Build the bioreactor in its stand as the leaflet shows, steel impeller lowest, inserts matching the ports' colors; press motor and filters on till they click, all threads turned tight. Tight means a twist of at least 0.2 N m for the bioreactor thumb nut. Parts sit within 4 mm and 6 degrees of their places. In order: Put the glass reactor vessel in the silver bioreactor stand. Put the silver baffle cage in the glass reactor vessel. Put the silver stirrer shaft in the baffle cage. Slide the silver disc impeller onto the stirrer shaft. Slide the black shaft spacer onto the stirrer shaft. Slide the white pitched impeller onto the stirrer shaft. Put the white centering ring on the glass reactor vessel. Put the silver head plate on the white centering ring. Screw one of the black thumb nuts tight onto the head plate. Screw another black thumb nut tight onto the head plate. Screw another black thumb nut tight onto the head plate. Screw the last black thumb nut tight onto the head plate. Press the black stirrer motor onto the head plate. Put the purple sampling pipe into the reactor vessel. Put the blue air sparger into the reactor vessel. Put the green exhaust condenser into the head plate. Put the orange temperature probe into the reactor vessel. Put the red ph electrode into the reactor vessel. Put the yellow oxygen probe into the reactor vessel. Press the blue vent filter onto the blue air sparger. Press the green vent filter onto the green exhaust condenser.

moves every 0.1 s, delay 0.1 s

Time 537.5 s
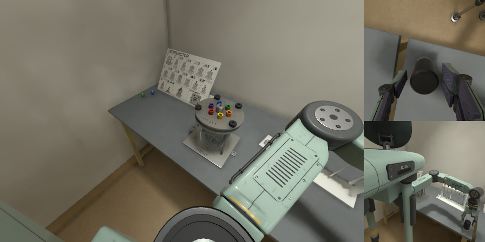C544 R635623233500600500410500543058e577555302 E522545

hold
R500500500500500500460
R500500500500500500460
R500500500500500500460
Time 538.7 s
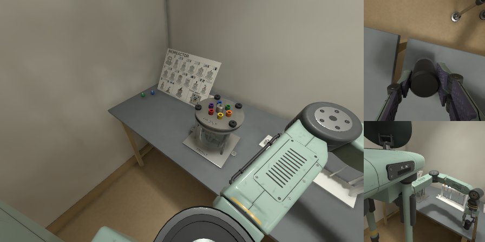C544 R635624233500600500410500543041e577555302 E522545

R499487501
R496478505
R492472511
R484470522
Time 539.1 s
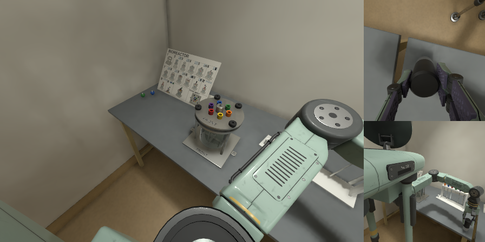C544 R634619234500600500410500543041e575553303 E522545

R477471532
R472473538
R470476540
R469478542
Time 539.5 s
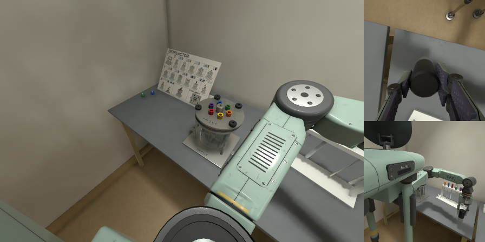C544 R625607246501600499410501543041e563547312 E522545

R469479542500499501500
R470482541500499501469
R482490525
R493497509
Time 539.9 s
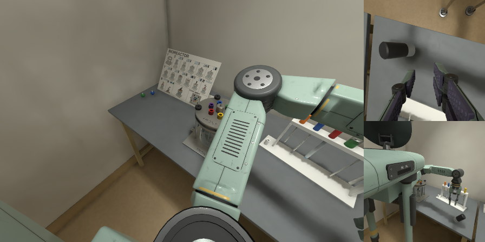C544 R613598262501600499409501542031e543544323 E522545

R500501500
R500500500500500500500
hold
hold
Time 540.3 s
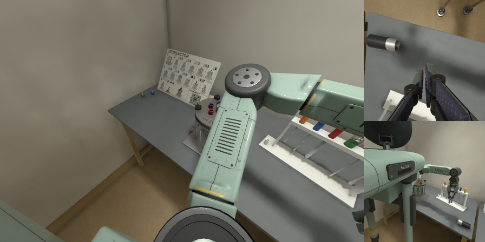C544 R610597266501600499409501542000e541544325 E522545

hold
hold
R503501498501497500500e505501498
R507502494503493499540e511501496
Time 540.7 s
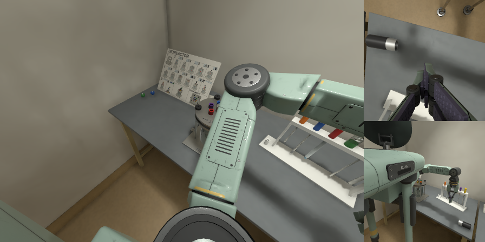C544 R610597266501600499409501542000e541544325 E522545

R513505489506486498540e521499490
R518508485509480497540e531500484
R524511480511474498540e540494473
R527512477513470499540e544485462
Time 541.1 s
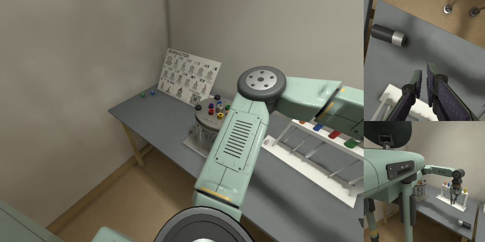C544 R615599262503600508403501523013e550545320 E522545

R528512475514468500538
R528512475514468501500
R527514476514469503500
R527516475513468504500
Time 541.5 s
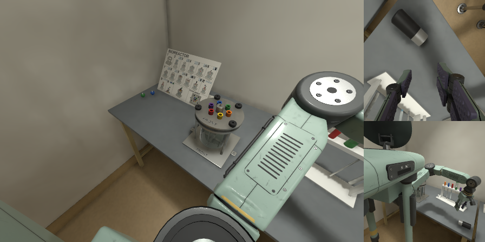C544 R625603253495597525401499483043e570540302 E522545

R525518476512469506500e540516443
R524519477511469507500e536523443
R520520481510472507500e529529450
R514521486508477506500e521526459
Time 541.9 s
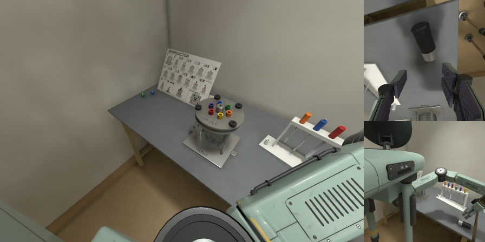C544 R638611241469588535424499435059e588547277 E522545

R507517493504486504500e511516476
R502511497502492502500
R500506500
hold
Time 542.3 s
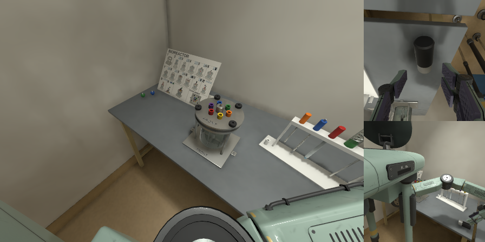C544 R642618237454583533443500418059e594555264 E522545

hold
hold
R500504501
R499509501
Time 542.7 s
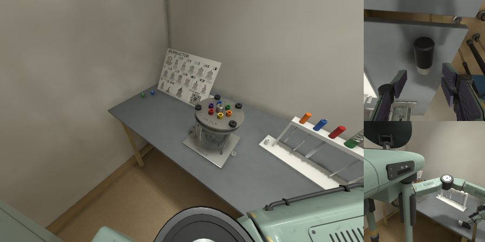C544 R642619237454583532443501418059e594555265 E522545

R498514502499499501500
R498516502
R498517502
R499517501
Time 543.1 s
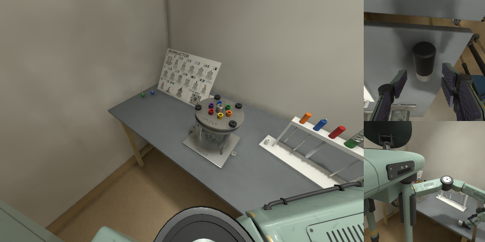C544 R641625238453582531444499417059e595558266 E522545

R499517501
R500517500
R500514500
R500511500
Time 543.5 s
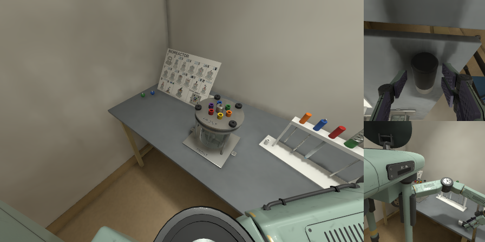C544 R641633238453582531444499417059e595562266 E522545

R500506500
R500502500
R500500500500500499460
R500500500500500499460
